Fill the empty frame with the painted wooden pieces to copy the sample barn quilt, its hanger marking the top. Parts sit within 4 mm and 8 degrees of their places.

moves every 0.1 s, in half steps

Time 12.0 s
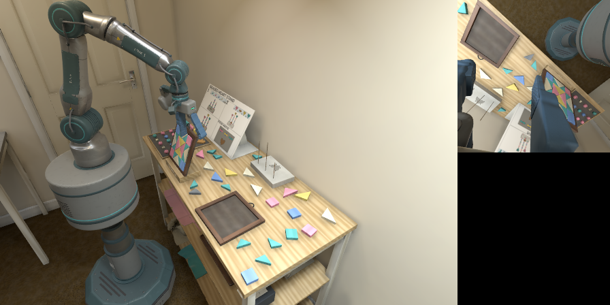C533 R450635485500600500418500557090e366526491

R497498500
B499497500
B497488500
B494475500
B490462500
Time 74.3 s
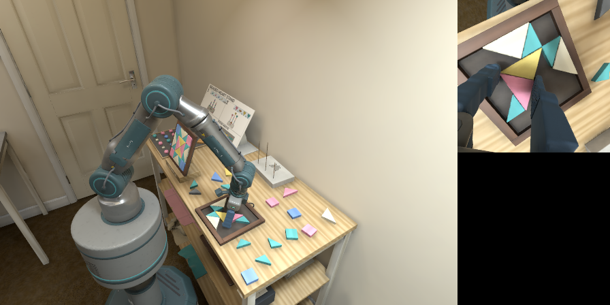C533 R495706444480596521524484596058e446573436

hold
hold
hold
R498498501500498500510
R498498501500498500504
hold
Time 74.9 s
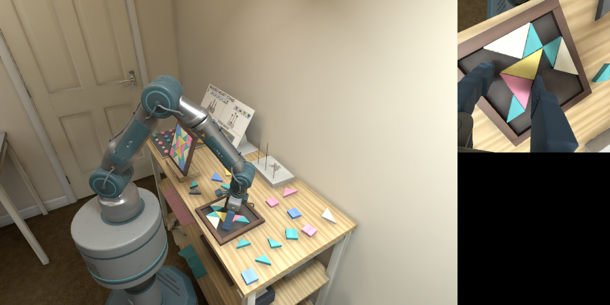C533 R495707443480596521524484596068e446573436

hold
R498496499
hold
R498494499
R498480500
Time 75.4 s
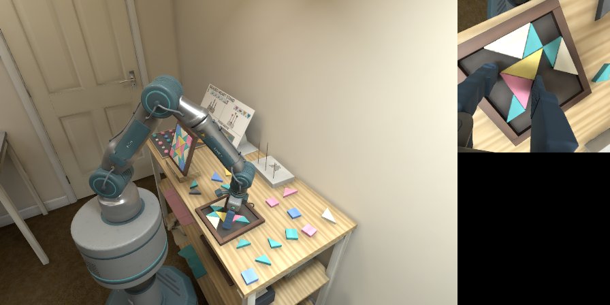C533 R495706443480596521524484596062e446573436

R498464500
R498454500
R498452499
R498454499
R498456499
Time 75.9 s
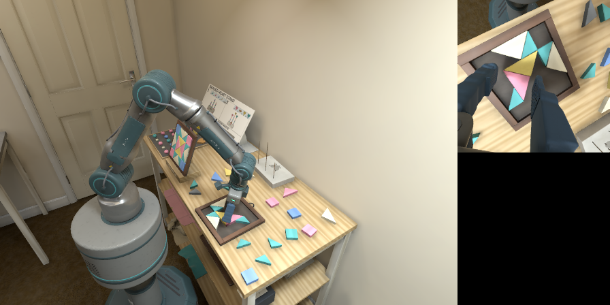C533 R495696443480596521523484596062e440569436

R496470499
hold
hold
hold
B499497500
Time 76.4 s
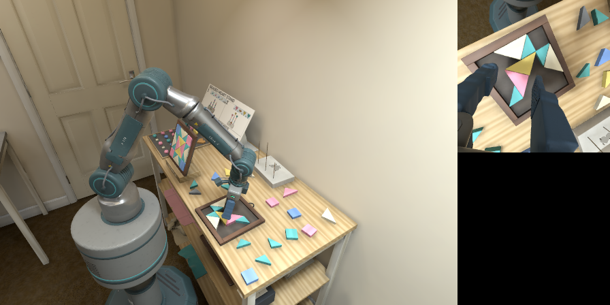C533 R495693443480596521524484596062e438567437

B496491500
B491481500
B486470500
B482460500
B478452500
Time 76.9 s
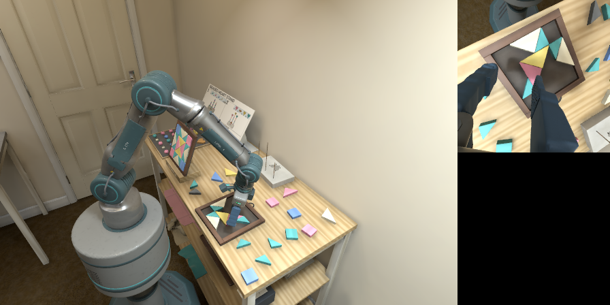C533 R501693433480596521523484596062e444567426

B475445500
R498498500 B472440500
B471436500
B470435500
B471436500
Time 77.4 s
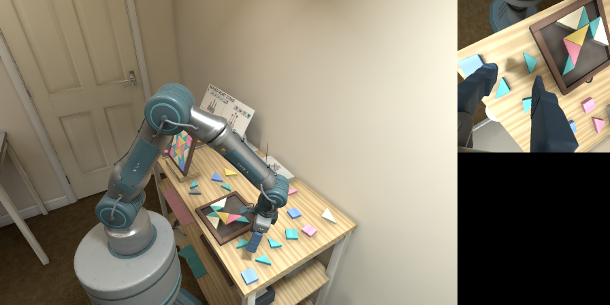C533 R518693403480596521524484596062e461568397

B472439500
B474443500
B477450500
B481458500
B485467500
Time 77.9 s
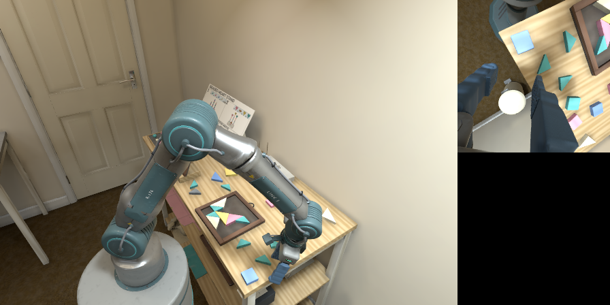C533 R533693377480596521524484596062e476567371

B489476500
B494487500
hold
hold
hold
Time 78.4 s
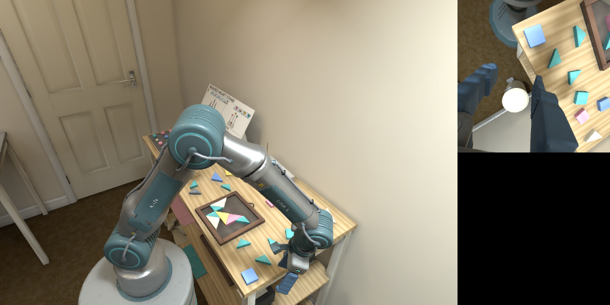C533 R536693372480596521523484596062e479567365

hold
hold
hold
R499498502500500500503
R501500520500500498500
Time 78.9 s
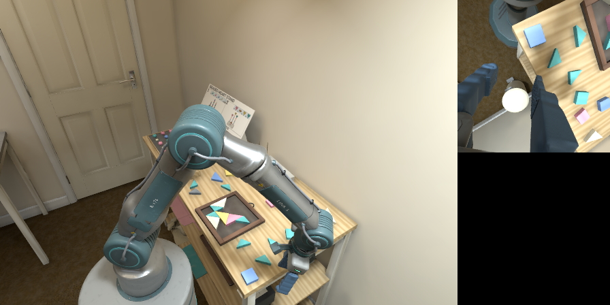C533 R537693372480596521524484596065e479568365

R507502544
R515504577499502494500
R521506602499504494500
R524508620500504492500
R527510627500504492500
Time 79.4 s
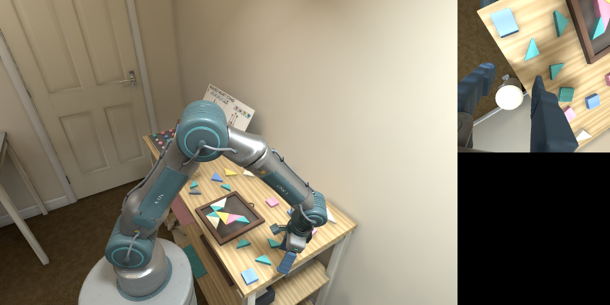C533 R541695392484597520525484596065e481569374

R529510631499504490500
R528510633499504490500
R529508633501504489500
R528508633502504491500
R529508633502504491500
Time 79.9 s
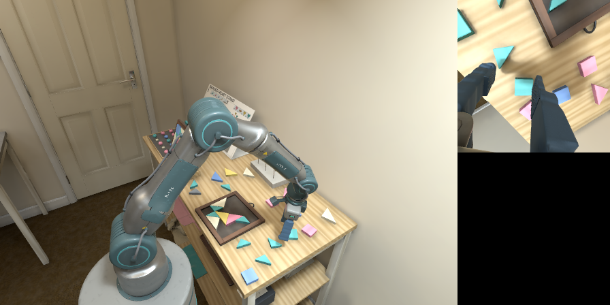C533 R549698425492598519526484595065e485574390

R528508634502504491500
R529508633501504489500
R530510633499502490500
R529510634499502492500
R528510632501504491500
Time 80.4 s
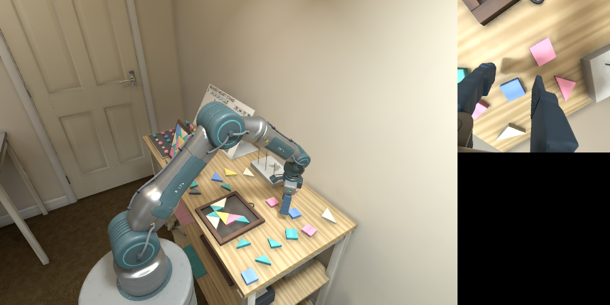C533 R556701459498599517528484595065e490584408

R526508624501504491500
R523506612501504491500
R521504590501502491500
R514502563
R507498531501502496500
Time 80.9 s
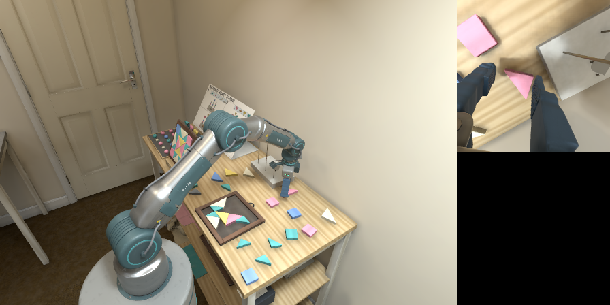C533 R562704485504599516529483594065e492596422

R501498510
hold
hold
R496504495
R497512491
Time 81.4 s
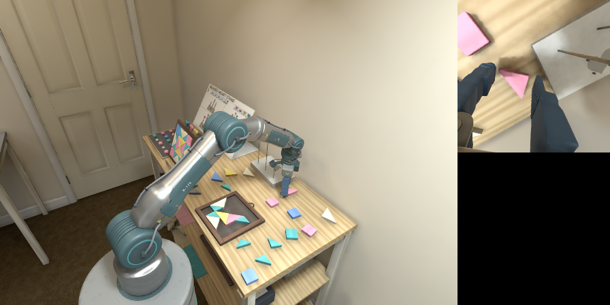C533 R562704486506599516530483594065e492597423

R497520491
R496520495
R497514499
R498506501
hold
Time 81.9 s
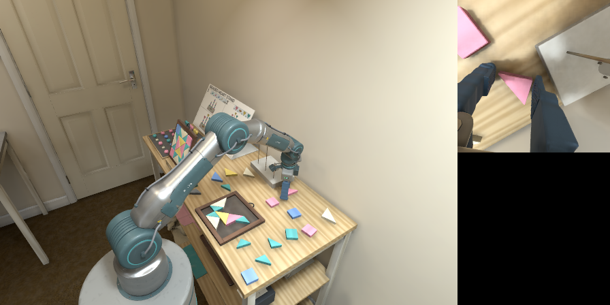C533 R562709485506598516530483594065e493598423

R496498500500500500488
hold
hold
hold
R497494499
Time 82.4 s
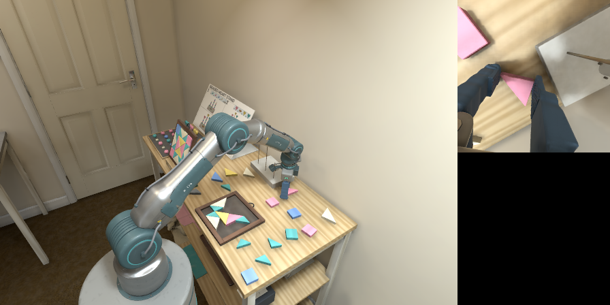C533 R562709485505598516530483594058e493598423

R497478499502500499495
R497460499502496499500
R489458493500482500500
R478468487498464501500
R459478475498440501500
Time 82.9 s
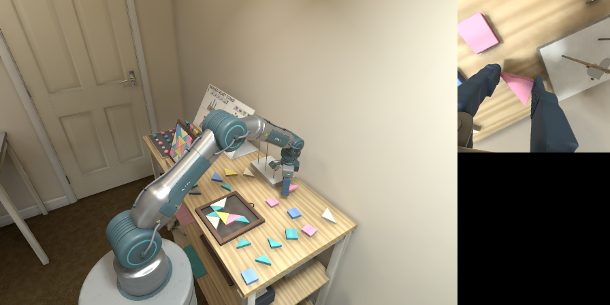C533 R560702484503598517518483597058e491594421

R443480468500420500500
R427482460500406502500
R418484454500398502500
R415486451500392502500
R413488450499392502500
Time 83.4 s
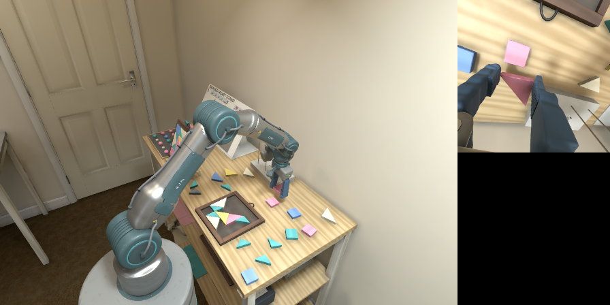C533 R543698474490598515441482579058e485584415

R411492450497392501500
R409494449497392500500
R409494448497392502500
R411496449496394502500
R415498447498394500500
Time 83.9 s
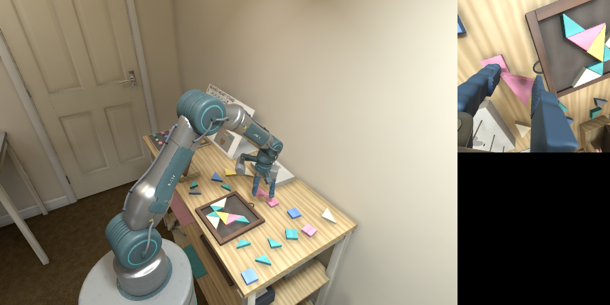C533 R521697461483599500402483498058e475575412

R415500448498392500500
R417502448498392502500
R418504450497394501500
R427506455497400501500
R436506458497408500500
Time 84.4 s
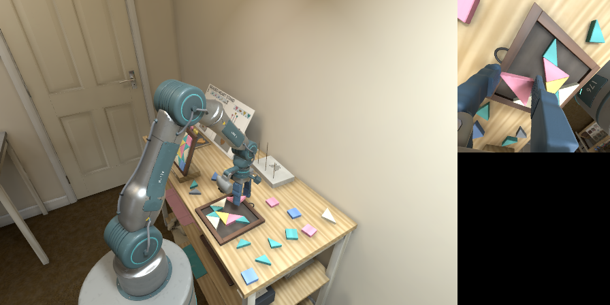C533 R501699448490599486444483419058e462567409

R453508468498428501500
R470510478500448500500
R485506489500472500500
hold
hold
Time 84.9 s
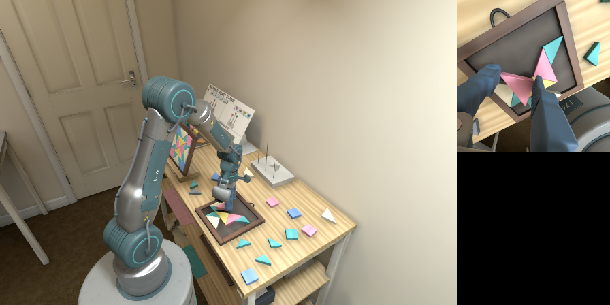C533 R494701443497598482480482404058e457564408

hold
R499508498502500501500
R501518498503500503500
R501522498
R500518500
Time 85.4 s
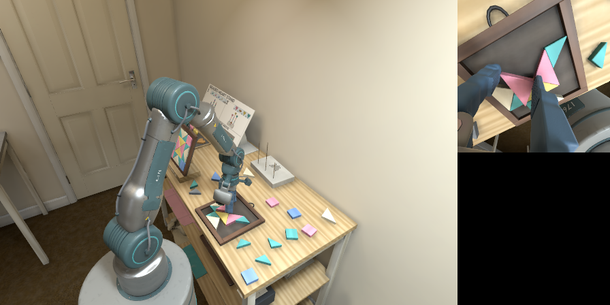C533 R494704443495598484480483403058e459566409

R496512499
R491508498
hold
hold
hold
R500498500500498500510
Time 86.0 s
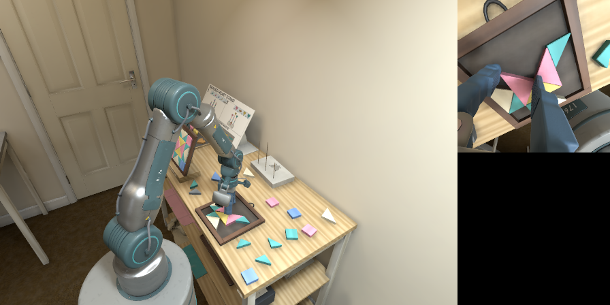C533 R493706443495599484480483403058e460567410

R500498500500498500504
hold
hold
R498494499
R498480499
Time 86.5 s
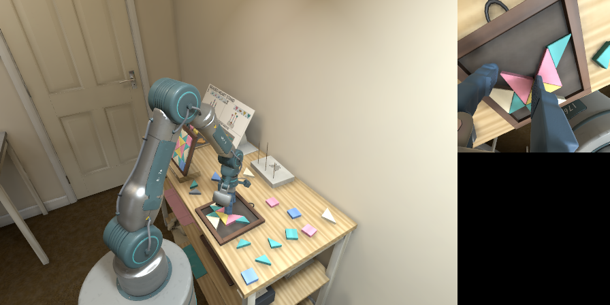C533 R493706443495598483481483403062e460567410

R502464500502502500486
R520452505500512500500
R543452514500526500500
R573464525498542501500
R595478531497554499500
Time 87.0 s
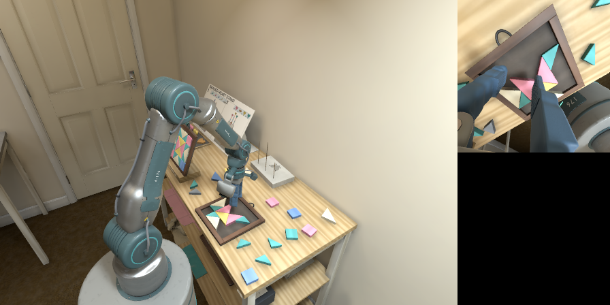C533 R501696446493599485465483408048e461566407

R605492535497560499500
R606502537497560499500
R605514535498560501500
R602526535500558500500
R584538529500548497500
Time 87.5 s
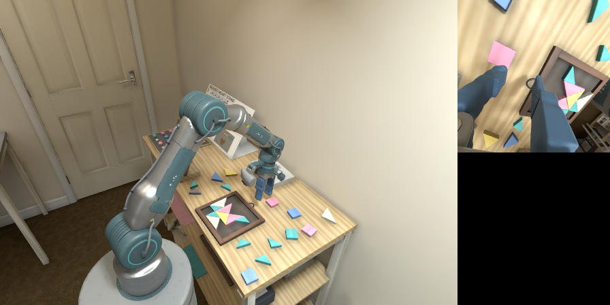C533 R529698456484598488424480439048e480579414

R558544522500534497500
R529530510501518498500
R509512505
hold
hold
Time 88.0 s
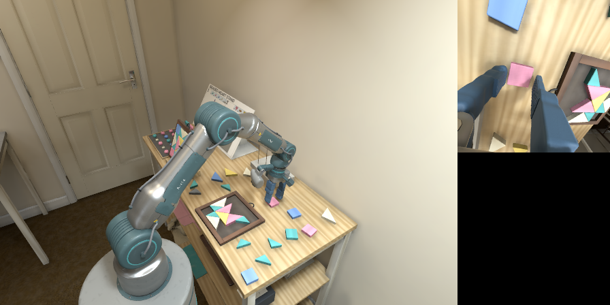C533 R537705459483598491415480452048e487587417

hold
R498510499
R498520499
R498520499
R498508499
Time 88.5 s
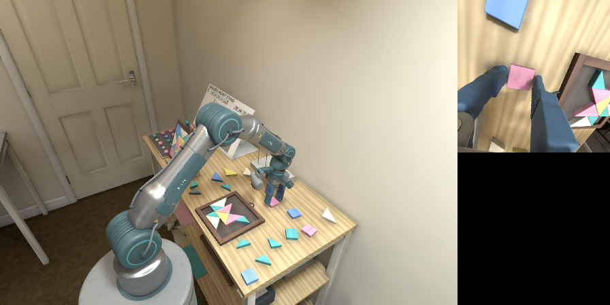C533 R537708459483598491415481452048e488588418

R498502499
R498498499500502500489
hold
hold
hold
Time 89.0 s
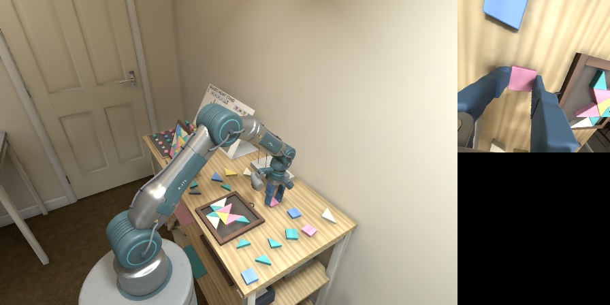C533 R537708459483598491414481452042e488589418

R496494500
R496478500500500500494
R494462499500496500500
R480460495500486500500
R461468489498472499500
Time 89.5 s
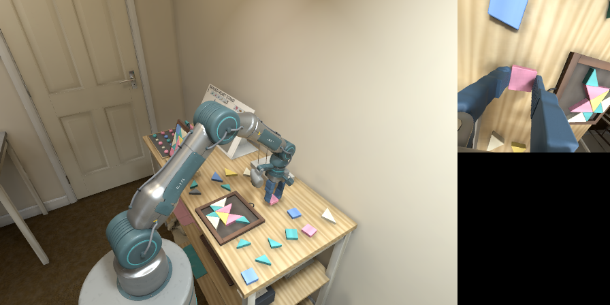C533 R536703459483598490416481449042e485585416

R432478484498454499500
R410480478500438500500
R393484472500426500500
R386486471500420500500
R384490472498418501500
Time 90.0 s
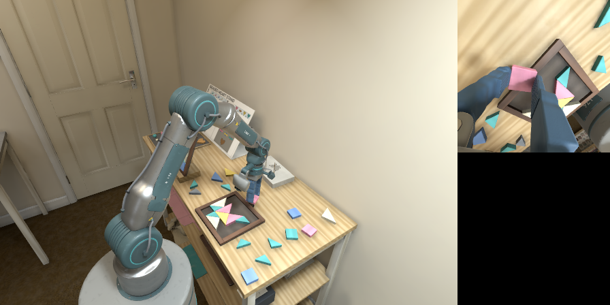C533 R514699453492598484456482412042e469572413

R386492473498418501500
R387496473498418501500
R385500473500418502500
R390504474500422502500
R401508477500430502500
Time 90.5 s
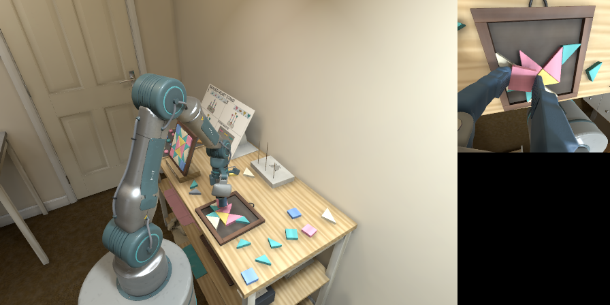C533 R488699447504598481519481404042e450562407

R422512481500446502500
R446514486499462502500
R471508491499480502500
hold
R498498499502500501500
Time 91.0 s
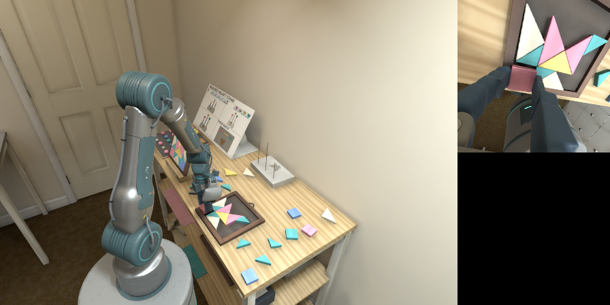C533 R473702443510598483553481417042e443560406

R501498498
hold
hold
hold
R500508500498500499500
R500516500497498498500
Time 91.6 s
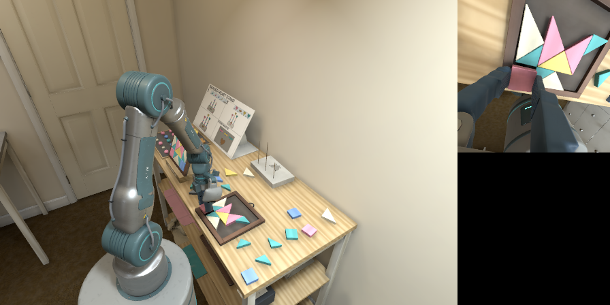C533 R473702443510598484553481417042e443560406

R503514502
R506504501498500499500
R504502498
R502504497
R499504497
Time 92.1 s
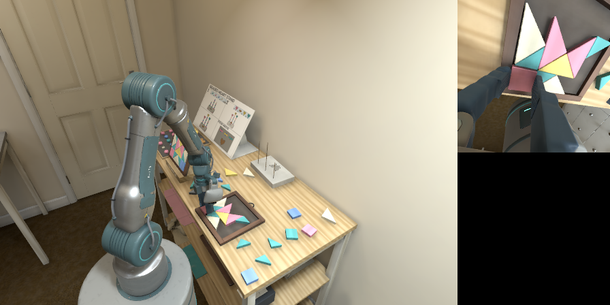C533 R474705444511598482553479418042e445562409

R498502499
R498500499
hold
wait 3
R502498497
hold
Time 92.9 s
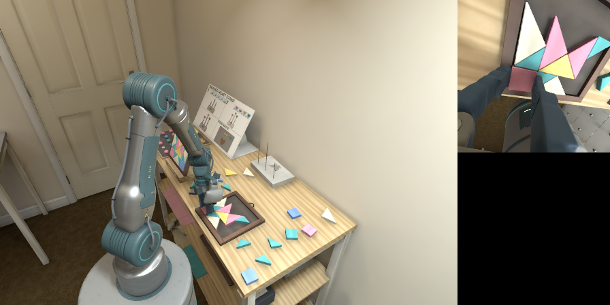C533 R474706444511598482553479418042e445562410

hold
hold
R498498499500500500510
R499498497500500500505
hold
hold
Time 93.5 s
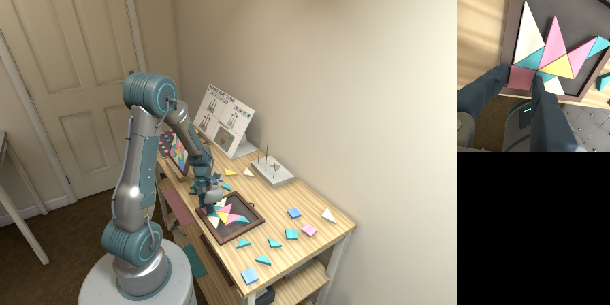C533 R474706443511598482553479418047e445562410

R498496499
R498480499
R497464501500502500500
R490456513502516501500
R479458530500534500500
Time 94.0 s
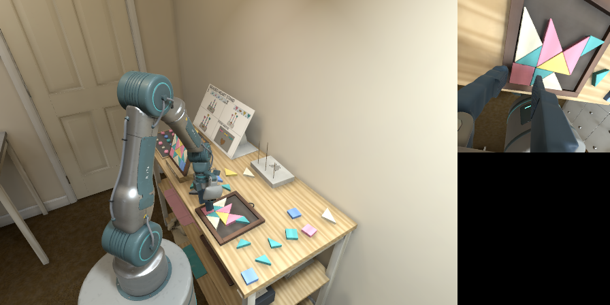C533 R473700444510598482550479416047e443560406

R465466552500556500500
R453476571500574500500
R444488583502590501500
R440496590502598500500
R437504593502600500500
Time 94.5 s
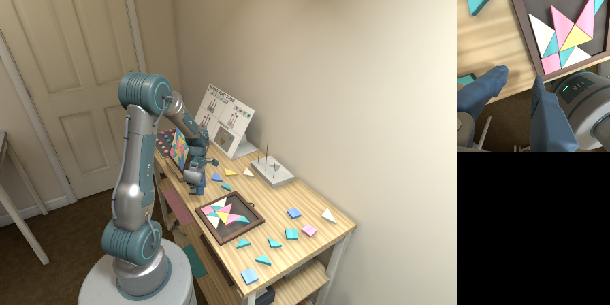C533 R462695462498598480487480403047e441563414

R437512594502600502500
R440520589503596501500
R446528581503586501500
R460536564503568500500
R472540544504550501500
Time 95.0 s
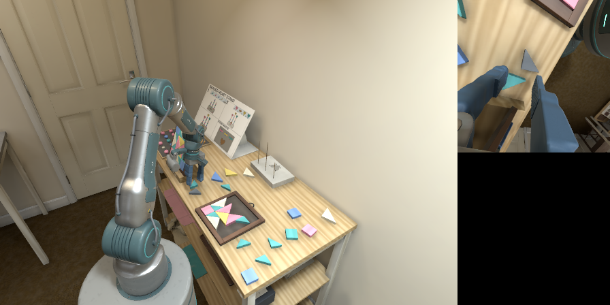C533 R448701484485598487422480440047e441571427

R487528523504528501500
hold
hold
R499498497
R500500500
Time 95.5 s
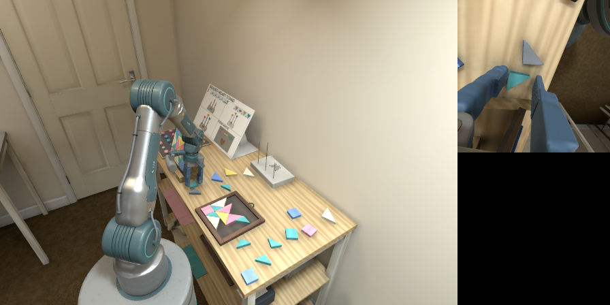C533 R446705487484598490415481450047e441572430

R502512501
R503522499
R503522499
R501510498
hold
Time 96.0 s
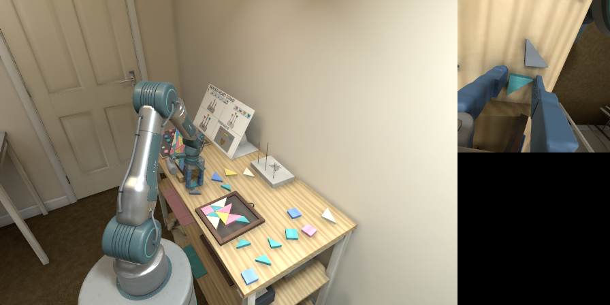C533 R446709488484598490416481450047e442575432

R500498496500500500488
hold
hold
hold
hold
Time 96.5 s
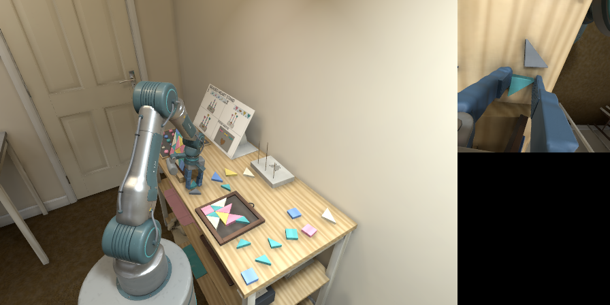C533 R446709487484598490416481450040e442575432

hold
R501494498500500500494
R501478498
R503460495
R519456481
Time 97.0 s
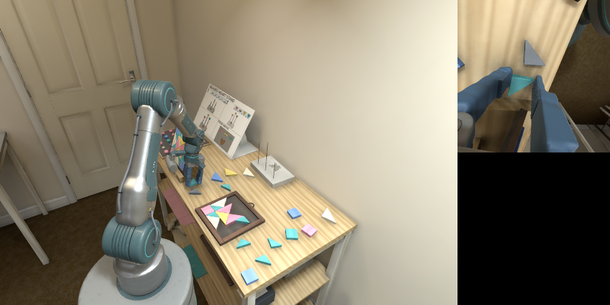C533 R446704487484598490416481450040e441573430

R542462463
R572472441500498500500
R594478425
R603486417500496500500
R604492415
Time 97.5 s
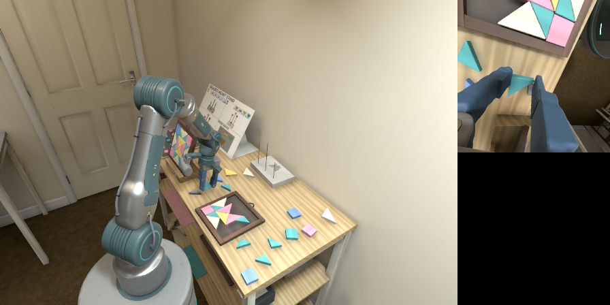C533 R464699473483598491416481448040e448567419

R603500415
R600506418498498499500
R584514430
R560520449
R532514472497498496500
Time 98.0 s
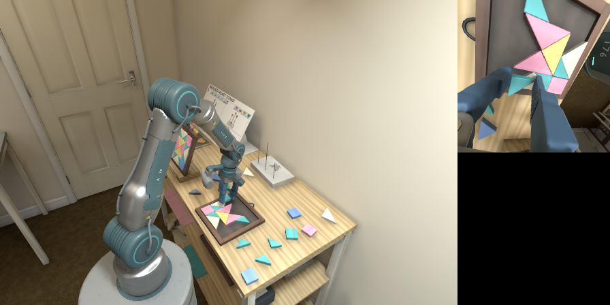C533 R488702454482598490417480447040e459567412

R510506490
hold
hold
hold
hold
R500502500
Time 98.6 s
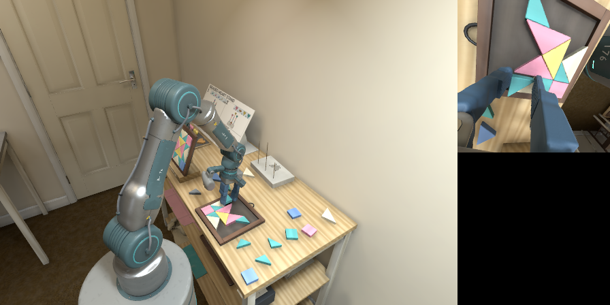C533 R488702454484598489417481447040e460567412

R502508501502500501500
R502514501
R501514498
R496512495500500500500
R492506493
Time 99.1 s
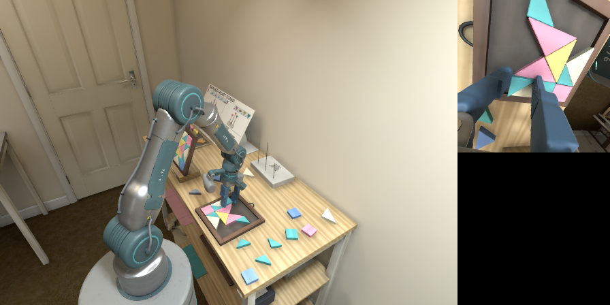C533 R488706454483598490418480447040e462569414

R494502494
hold
hold
hold
R498498499500500500510
R498498499500500500504
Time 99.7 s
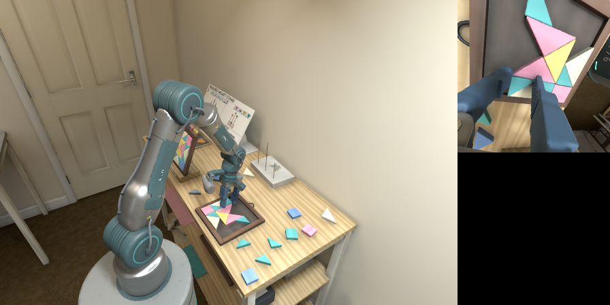C533 R488706454483598490418480447041e461569414

hold
hold
hold
hold
R498488499
R498472499
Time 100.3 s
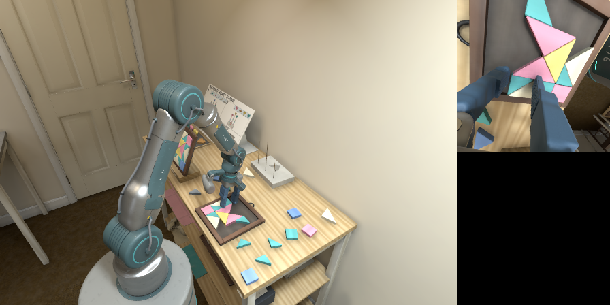C533 R488706454483598490418480447044e461569413

R500458509500498500504
R500452528500494500500
R501458554500490500500
R503468581500486500500
R503480601500484500500
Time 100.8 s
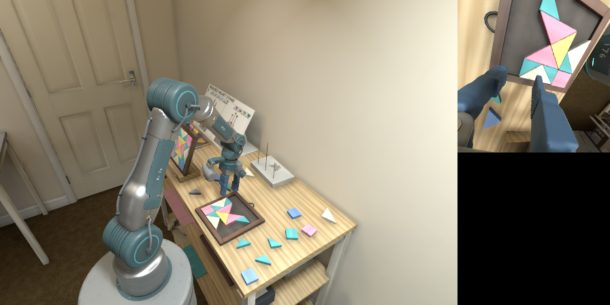C533 R489696464484598489421480442048e458568415

R504490615500482500500
R502498619500480500500
R502506621501478498500
R502516618503480500500
R503524609503482500500
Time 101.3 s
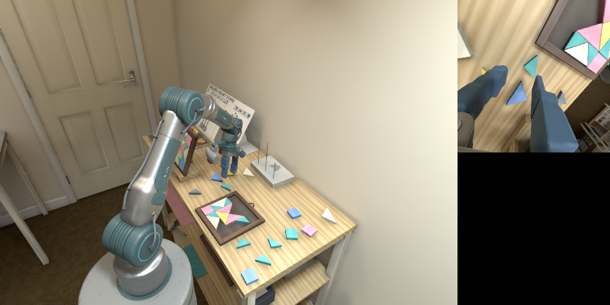C533 R489696494486598485433480429048e460582433

R504534592503484500500
R503542568501488499500
R502538540501494499500
R501520516
R501502501504500499500
